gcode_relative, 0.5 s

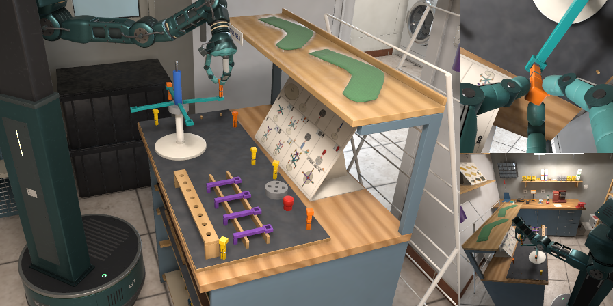R 172 -613 248, 1 3 -100, 69 73 2, 17, tips 0 -16 152, 14 8 153, -16 9 152. Base. Camera -1149 -1288 834, 78 38 -51, 44 -90 1

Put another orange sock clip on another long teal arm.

G91 G1 X-0.4 Y-0.1 Z-7.0 A0.0 B0.0 C0.0 S1.5
